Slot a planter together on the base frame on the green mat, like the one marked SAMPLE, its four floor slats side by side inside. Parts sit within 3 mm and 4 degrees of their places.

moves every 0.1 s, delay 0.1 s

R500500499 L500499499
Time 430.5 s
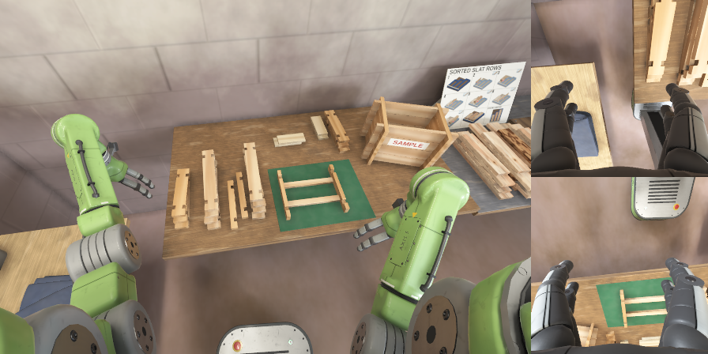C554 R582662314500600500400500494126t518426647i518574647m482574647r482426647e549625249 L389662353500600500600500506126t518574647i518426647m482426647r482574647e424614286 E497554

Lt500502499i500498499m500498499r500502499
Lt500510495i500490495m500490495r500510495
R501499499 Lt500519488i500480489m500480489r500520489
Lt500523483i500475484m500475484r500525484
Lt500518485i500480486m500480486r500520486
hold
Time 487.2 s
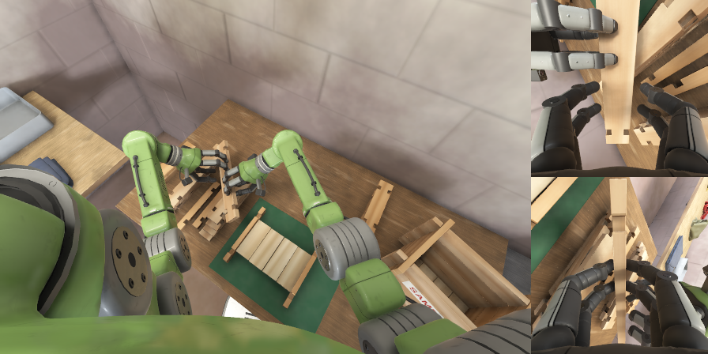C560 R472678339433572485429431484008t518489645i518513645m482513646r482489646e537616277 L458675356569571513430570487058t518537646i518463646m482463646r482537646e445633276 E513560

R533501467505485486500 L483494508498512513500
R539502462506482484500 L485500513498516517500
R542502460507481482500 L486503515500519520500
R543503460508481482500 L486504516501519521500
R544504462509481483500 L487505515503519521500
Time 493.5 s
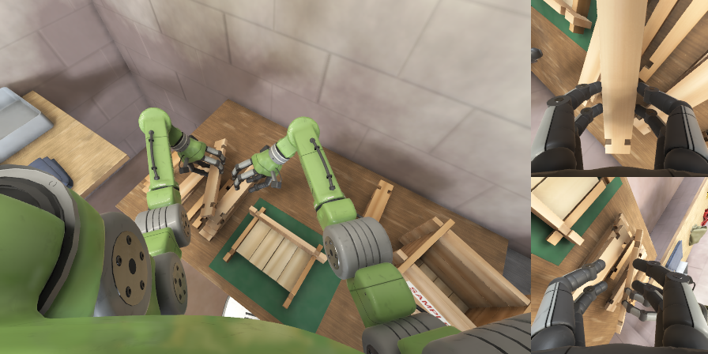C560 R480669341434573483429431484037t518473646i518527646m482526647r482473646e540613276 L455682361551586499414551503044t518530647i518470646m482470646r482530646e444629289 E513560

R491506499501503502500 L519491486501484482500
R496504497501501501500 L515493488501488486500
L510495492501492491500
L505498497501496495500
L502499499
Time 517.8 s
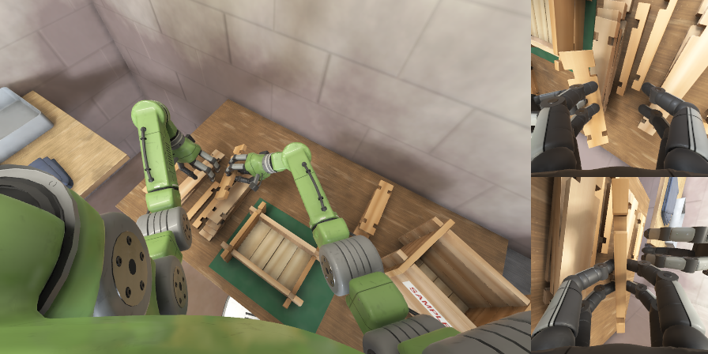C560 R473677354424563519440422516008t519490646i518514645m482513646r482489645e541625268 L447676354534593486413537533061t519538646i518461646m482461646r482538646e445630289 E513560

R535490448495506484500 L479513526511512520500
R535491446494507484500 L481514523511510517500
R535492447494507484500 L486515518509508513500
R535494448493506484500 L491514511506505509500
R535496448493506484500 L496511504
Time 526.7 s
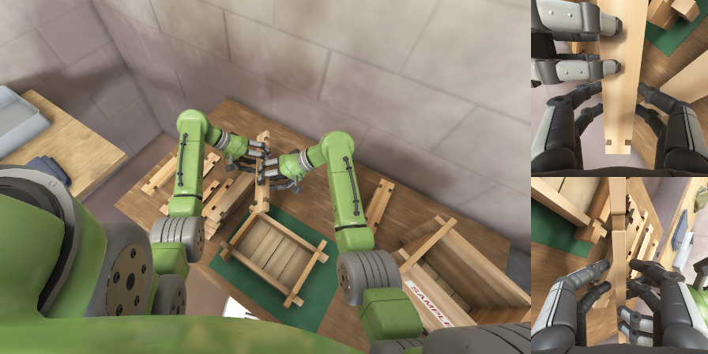C560 R499669343429571501429429501024t518480646i518520646m482518647r482480646e548626265 L495670360571571498429571501044t519530646i518470646m482470646r482530646e453629284 E513560

Rt500504500i500496500m500495500r500504500
Rt500504500i500496500m500495500r500504500
Rt500504501i500496501m500500499r500504501
Rt500504500i500496500m500501499r500504500
Rt500499500i500495500r500504500 Lt500490498i500514497m500514497r500485497
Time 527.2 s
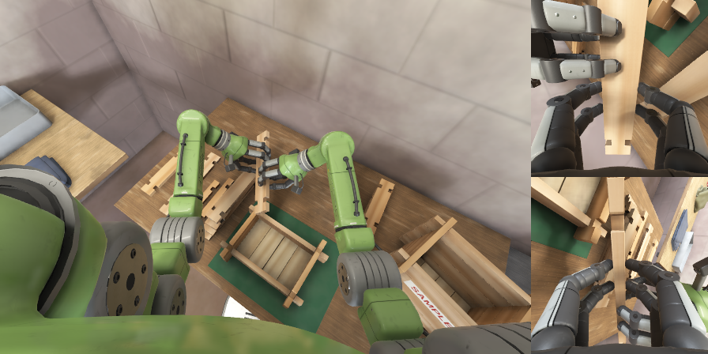C560 R499669343429571501429429501013t518486647i518515647m482515647r482485647e548626265 L495670360571571499429571501044t519530646i518470646m482470646r482530646e453629284 E513560

Ri500499500r500505500 Lt500496499i500505499m500505499r500495499
Rt500502500i500497499m500499500r500501500 Lt500501500i500499500m500499500r500501500
Rt500515494i500480490m500481492r500519491 Lt500501500i500499500m500499500r500501500
Rt500527486i500464478m500465480r500535478 L499498499t500502500i500498500m500498500r500501500
Rt500533479i500455467m500457470r500544467 L497496499t500502500i500498500m500498500r500502500
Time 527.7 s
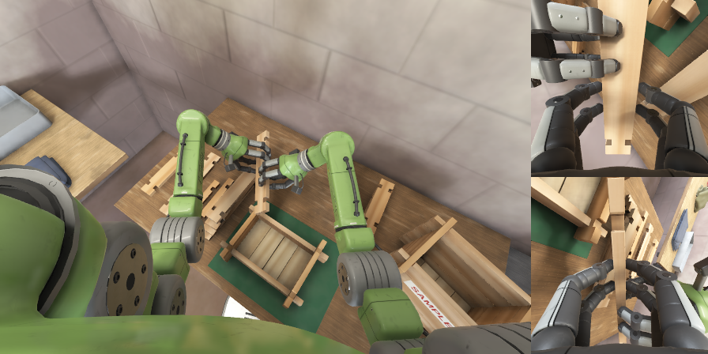C560 R499669343429571501429429501009t518488646i518513646m482514646r482488646e548626265 L495670360571571499429571501048t519533646i518468646m482468646r482532646e453629284 E513560

R500499498500499500500 L494493499t500505500i500494500m500494500r500506500
R502499495500497498500r500542469 L487488499501501501500t500505500i500494500m500494500r500506500
R506498490501494495500 L479486500501502502500
R511498483501488491500 L470492501500505507500
R515498477501484487500 L463501502500509512500
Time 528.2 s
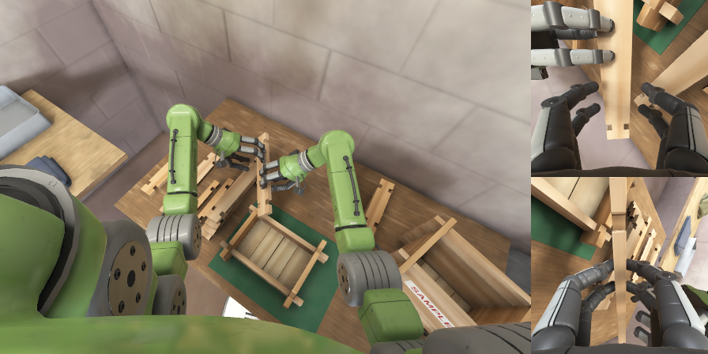C560 R501669340433574497426433496008t519489645i518513646m482513645r482489646e548626265 L488666360569572498428569503059t519538646i518462646m482462646r482538646e451628284 E513560

R517499474502481485500 L456509504502513517500
R517499472504480484500 L452515505503515520500
R517499470505479484500 L451518504504516521500
R518499470505479484500 L451518503505516521500
R518499469506479485500 L451518503507516521500
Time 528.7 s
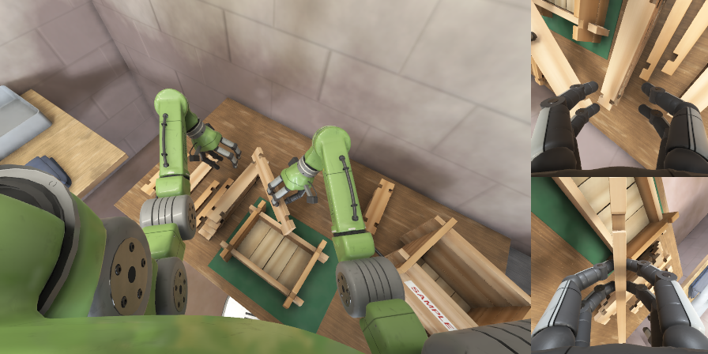C560 R511670325462591483417458462008t519489645i518513646m482513645r482489646e546623259 L461674363539591488413541527060t519538646i518462646m482462646r482538646e448624294 E513560

R518499469508479485500 L450519503509517521500
R518499469509479486500 L451519503510517520500
R518499469509479487500e503499467 L454519503510515519500
R518500469510480488500 L463519502509512516500
R517501471510481489500 L473519501507509512500
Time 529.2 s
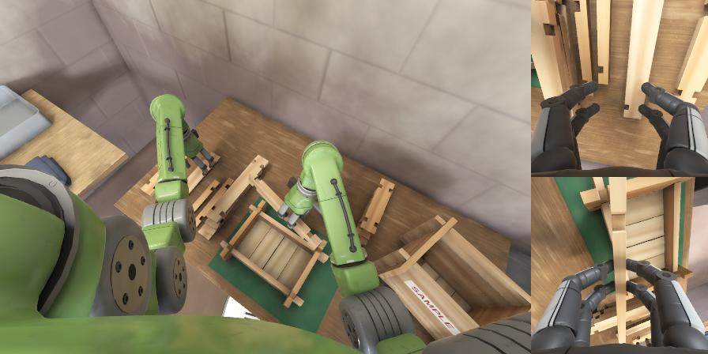C560 R521669310490599491430486430008t519489645i518513646m482513645r482489646e548624243 L436684365506600496416507554060t519538646i518462646m482462646r482538646e447631292 E513560

R514502476509484491500 L485514500504505507500
R511505483506489494500 L495510500502502503500
R506507491503494497500
R502508497
R500507499
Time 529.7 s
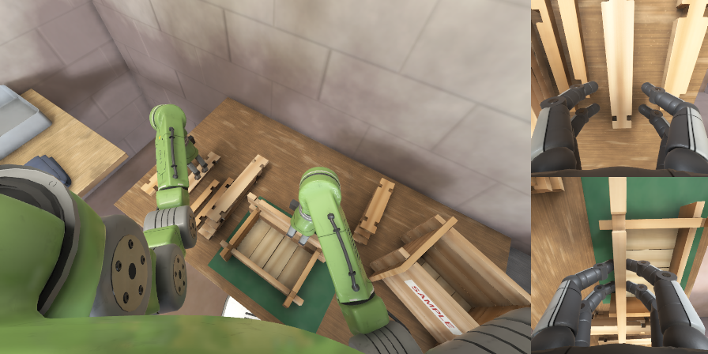C560 R526671303500600500443500418008t518489645i518513646m482513645r482489646e550628233 L432688366500600499419500558060t519538646i518462646m482462646r482538646e447633291 E513560

R500504499
R500501499
hold
hold
hold
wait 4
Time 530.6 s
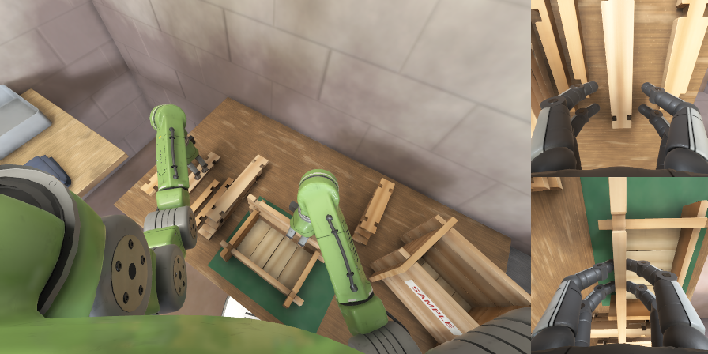C560 R526673303500600500443500418008t518489645i518513646m482513645r482489646e550629233 L432688366500600500419500558060t519538646i518462646m482462646r482538646e447633290 E513560

hold
R501499498
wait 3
R500501499 L500505499500499500500
R500504499500501500500 L499511499500497500500
R500506499 L499520498500496500500
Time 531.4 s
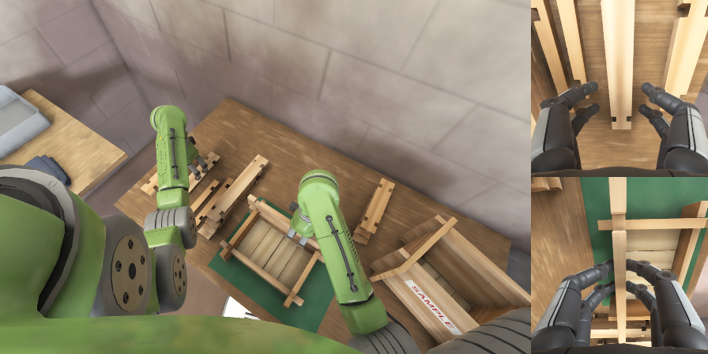C560 R526674303500600499442500418008t519489645i518513646m482513645r482489646e550629233 L432691366500600499417500557060t519538646i518462646m482462646r482538646e447633291 E513560

R500507499 L499526498501496500500
R500508499 L499526499501497500500
R500508499 L499520499
R500506499 L500513498
R501505498m500458470r500541470 L501507499
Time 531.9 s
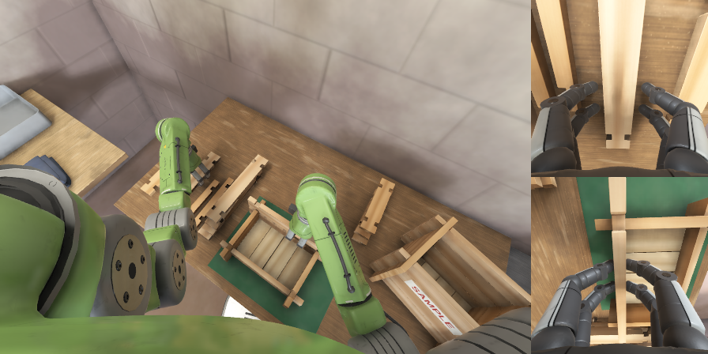C560 R525678303500600499442500419008t518489645i518513646m482513645r482489646e551630232 L431702365500600499415500553060t519538646i518462646m482462646r482538646e447635290 E513560

R501505499
R500505499 L501500499
R500505499
R500505499 L500499499
R500505500
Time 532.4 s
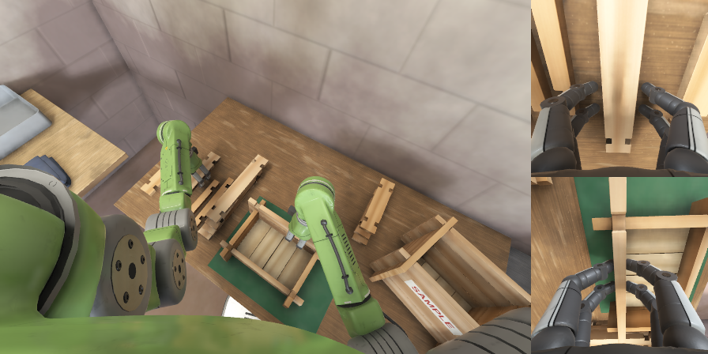C560 R525681303500600499442500419008t518489645i518513646m482513645r482489646e551632232 L431703365500600500415500553060t519538646i518462646m482462646r482538646e447635290 E513560

R500504500
R501502499
hold
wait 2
Rt500517492i500475487m500476488r500523488 Lt500495500i500505500m500505500r500495500
R500499499t500499500i500499500m500499500r500501500 L501500499
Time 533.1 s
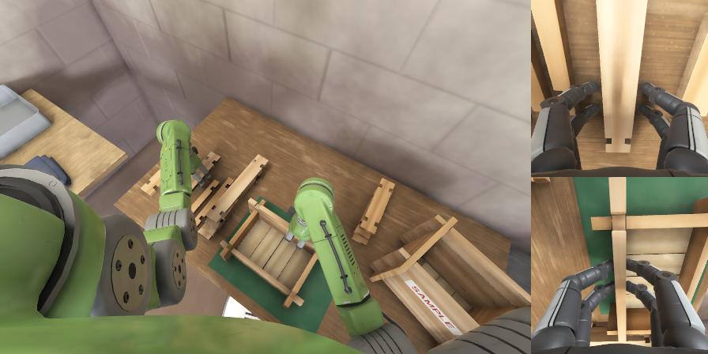C560 R525682303500600499442500419008t518489645i518513646m482513645r482489646e551632232 L431703366500600500415500553060t519538646i518462646m482462646r482538646e447635290 E513560

Ri500501500m500501500r500499500 Lr500495500
Rt500499500i500501500m500501500r500499500 Lt500495500i500505500m500505500r500495500
R501496499t500499500i500501500m500501500r500499500 Li500505500m500505500r500495500
R501491499t500498500i500502500m500502500r500498500 Lt500496500r500495500
R500483500t500491500i500509500m500509500r500490500 Lt499500500i500501500m500501500r500499500
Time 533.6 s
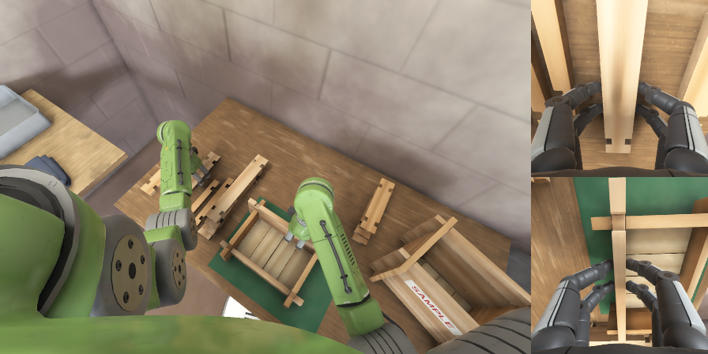C560 R525682303500600499442500419013t518486646i518516647m482516646r482486646e551632232 L431703366500600500415500553048t519531646i518468646m482468646r482532647e447635290 E513560

R498477501499501501500t500488500i500512500m500514500r500487500 Lt500495499i500508499m500508499r500492499
R491476507496504503500i500510500m500510501r500489500 L500497499t500489497i500516496m500516496r500485496
R483479515493508505500i500505500m500504501 L500493499t500485496i500521494m500521494r500479494
R475483524490513509500 L501486499
R469487529488516512500m500499500 L502480499499499499500
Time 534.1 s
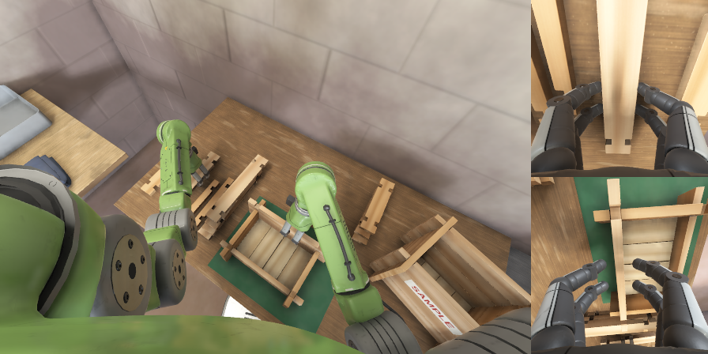C560 R520671308495600493436491424037t518474646i518527647m482527647r482474646e547624243 L431701366500600500415500553044t518530646i518470646m482470646r482530646e447635290 E513560

R467488531488517513500 L507476498497495496500
R466488531489517514500 L512474496495491492500m500519495
R466488531490518515500 L518475494493487487500
R466489530491518516500 L521477493493484484500
R466489530492518517500 L523479492493482483500
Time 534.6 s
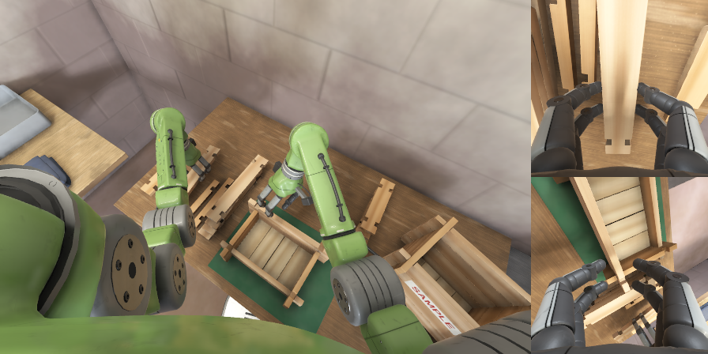C560 R502665323467592478422460451037t518474646i518527647m482527647r482473646e542616265 L437690364514599494409515540044t518530646i518470646m482470646r482530646e445631292 E513560

R466489530493518517500 L524479491494482482500
R467490530494518517500 L524479491495482481500
R468491528496518517500 L524479491496483481500
R471496521498515514500 L524479491497483480500
R476502513499510510500 L524479491498483480500
